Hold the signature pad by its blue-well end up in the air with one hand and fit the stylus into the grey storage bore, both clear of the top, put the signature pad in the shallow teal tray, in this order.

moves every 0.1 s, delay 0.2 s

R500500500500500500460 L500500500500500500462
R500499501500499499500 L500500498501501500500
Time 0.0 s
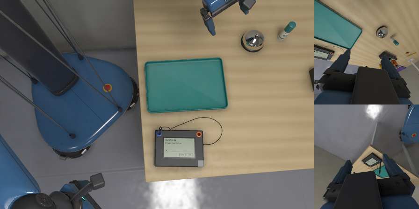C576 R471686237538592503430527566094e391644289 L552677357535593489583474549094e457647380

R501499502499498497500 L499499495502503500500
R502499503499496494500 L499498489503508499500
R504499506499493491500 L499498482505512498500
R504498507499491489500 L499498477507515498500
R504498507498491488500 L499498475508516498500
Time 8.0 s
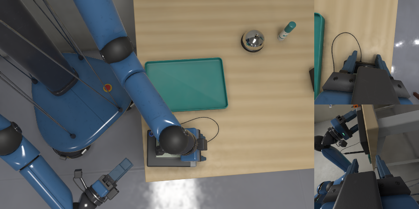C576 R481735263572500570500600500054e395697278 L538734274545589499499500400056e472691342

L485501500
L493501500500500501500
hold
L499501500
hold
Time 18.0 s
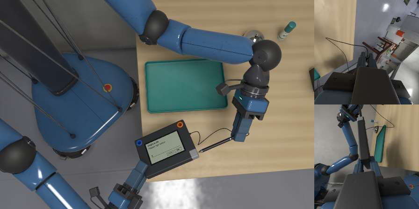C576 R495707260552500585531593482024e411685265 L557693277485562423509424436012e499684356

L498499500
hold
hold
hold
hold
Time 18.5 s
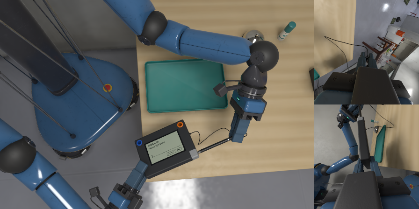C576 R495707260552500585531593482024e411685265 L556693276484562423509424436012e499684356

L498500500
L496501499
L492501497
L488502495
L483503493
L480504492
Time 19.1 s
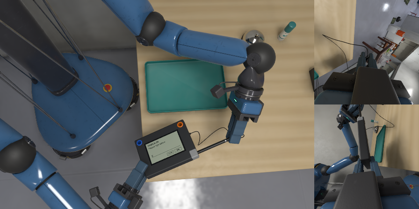C576 R495707260552500585531593482024e411685265 L553694275485562423509424436012e497685356

L478505491
L478504491499500500500
L478504492
L480504493
L484503494
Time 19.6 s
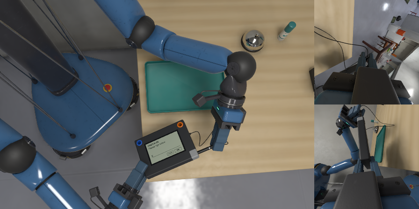C576 R495707260552500585531593482024e411685265 L542696270485562423509423437011e490689356

L488503496
L492501497
L496500498
R500499501 L497501499
hold
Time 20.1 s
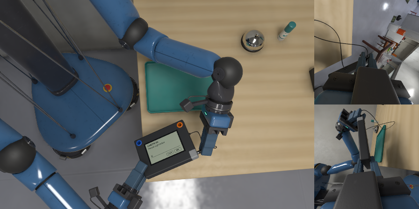C576 R495708260552499585531593482024e411685265 L536698268485562423509423437011e485692356

hold
hold
L498500500500500500518
hold
hold
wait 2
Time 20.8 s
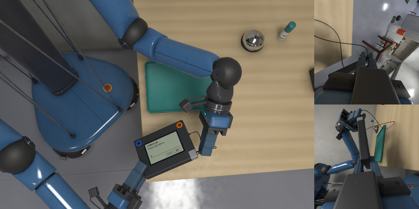C576 R494708260552499585531593482024e411686265 L536698268485562423509423437011e484692356

hold
hold
L500497503
L499494506
L498490511
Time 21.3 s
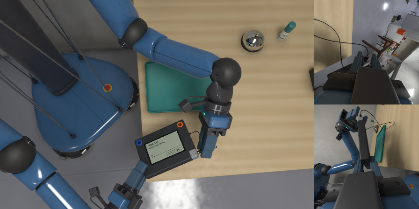C576 R495708260552500585531593482024e411686266 L535698267485562423509423437029e484692356

L498486516
L503485518
L512485517
R502499504501500500500 L524487514
R506499510502501501500 L535490511
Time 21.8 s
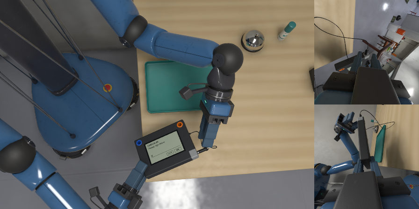C576 R495708260552500585531593482024e411685266 L535692274485562423509423437029e485693358

R510499520503503502500 L541491510
R514499529503504504500 L541491509
R516499535504504506500 L533493508
R516499537504505506500 L523495506
R515501538504505505500 L512497503
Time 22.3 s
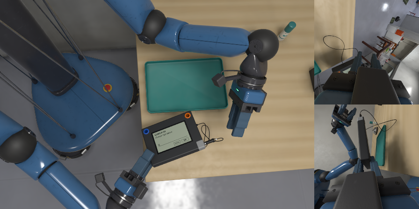C576 R500708270556501583524596483024e409690272 L556686281485562423509423437029e498685358

R514502537504505505500
R513503537505505506500
R512504538505505506500
R511505539504505506500
R510505539504505506500
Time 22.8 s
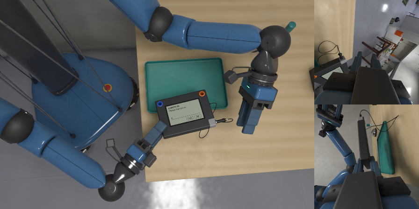C576 R509709291564503577510599489024e404696286 L560686282485562423509423437029e503682357

R508506539504505506500
R506508539504505507500
R505509538504505507500
R504509536504505506500
R502507529503504504500
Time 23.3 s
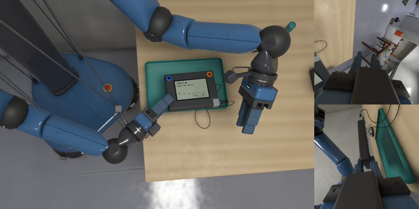C576 R514713313571508570494600495024e397700297 L560686282485562423509423437029e503682357

R501505520502502503500
R500502511502501501500
hold
hold
hold
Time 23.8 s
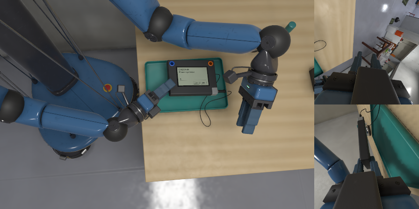C576 R515717325574510566487599500024e393702301 L560686282485562423509423437029e503682357

R500499500
R499500500
R497501500500500500500
R493504499500500501500
R488508499500500503500
R486511499500500504500
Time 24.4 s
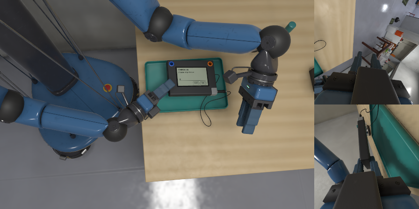C576 R514717325574511566486599499024e393702301 L561686282485562423509423437029e503682358

R487511499500500503500
R489510499500500502500
R493508499500500501500 L500499500
R497506500
R499504500
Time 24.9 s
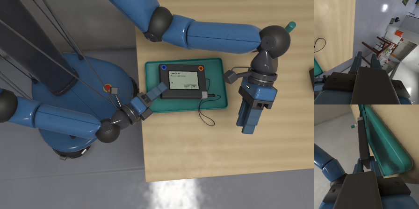C576 R508723324573517566479598499024e387703302 L560685282485562423509423437029e503682357

hold
R500500500500500500500
hold
hold
R499501500500500501522
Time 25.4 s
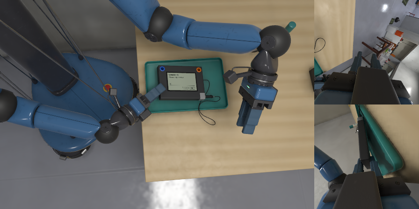C576 R507726324573517566479598498024e387703302 L560685282485562423509423437029e503682357

hold
hold
R500500501
hold
R500499500
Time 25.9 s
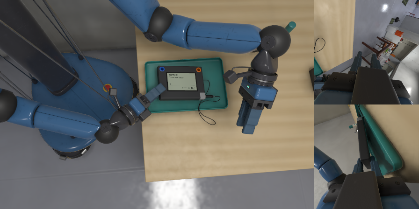C576 R507726324573518566478598498026e387703302 L560685282485562423509423437029e503682357

hold
R500500500500500502500
R500502500500500505500
R500504500500500509500
R500505500500500513500
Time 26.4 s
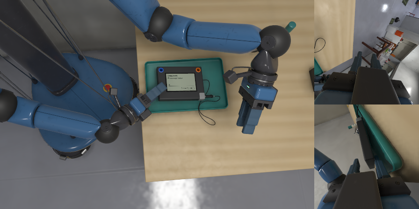C576 R507726324573520566476597498046e387703302 L560685282485562423509423437029e503682357

R500504500499500514500
R499502500499500514500
R499500500499500514500
R499501500499500514500
R498501500499500514500
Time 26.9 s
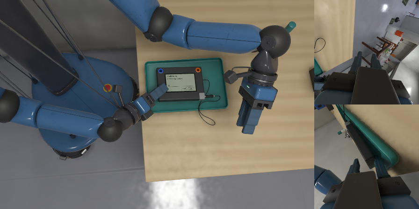C576 R507728324565538566452588497046e390702302 L560685282485562423509423437029e503682357

R498500500499500513500
R497500500500500510500
R496499500500500505500
R492495500
R489489499
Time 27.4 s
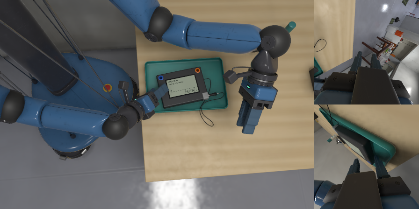C576 R506729324556552565434575496046e395701301 L561685282485562423509423437029e503682357

R486482497
R482477495
R477471490
R473467484
R475469482
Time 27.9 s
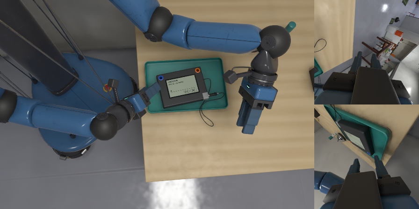C576 R499721322555553565434575496046e389702302 L560685282485562423509423437029e503682357

R480475486
R488485492
R496494497
R500499500
hold
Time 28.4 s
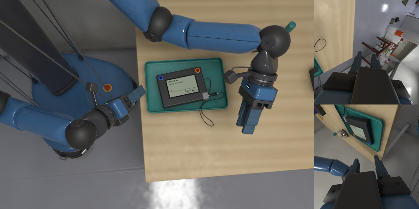C576 R487707314555553565434575496046e384703301 L560685282485562423509423437029e503682357

hold
hold
hold
hold
hold
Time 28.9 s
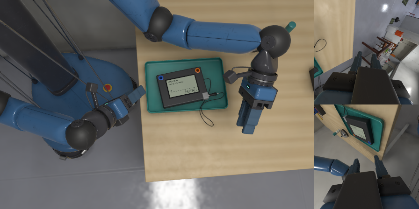C576 R487707315555553565434575496046e384703301 L560685282485562423509423437029e503682357

hold
hold
hold
hold
hold
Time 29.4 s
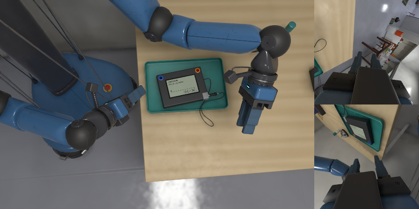C576 R487707315555553565434575496046e384703301 L560685282485562423509423437029e503682357

done
